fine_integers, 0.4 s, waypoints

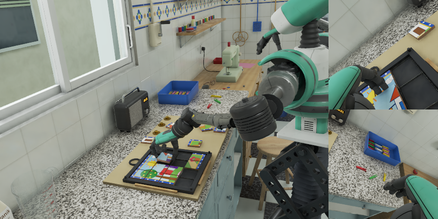R 295 -280 332, 0 -1 -100, 100 0 0, 96, tips 15 -12 123, 21 106 124, 4 106 125, -13 107 122, -28 104 102. L 392 424 46, 10 3 -99, -93 -35 -11, 51, tips 15 -13 124, 24 -79 126, 7 -79 125, -10 -42 58, -22 -41 52. Base. Camera -341 1153 638, 66 -67 -36, -73 -68 -8
29506,-27988,33215,22192,22189,-74,9600,1494,-1205,12306,2111,10566,12423,395,10634,12532,-1255,10670,12162,-2815,10437,10222,39194,42401,4637,-25107,17378,-1028,5118,1535,-1317,12413,2397,-7926,12574,656,-7943,12526,-1027,-4154,5771,-2160,-4107,5250,0,0,0

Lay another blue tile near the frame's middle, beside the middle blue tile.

29538,-28020,33197,22197,22191,-74,9600,1492,-1200,12307,2112,10562,12425,393,10631,12533,-1256,10666,12164,-2815,10434,10224,39148,42520,4360,-25169,17355,-802,3633,1593,-2102,12336,2367,-7577,12548,642,-7593,12449,-1051,-4178,5738,-2078,-4074,5291,6,-3,-5
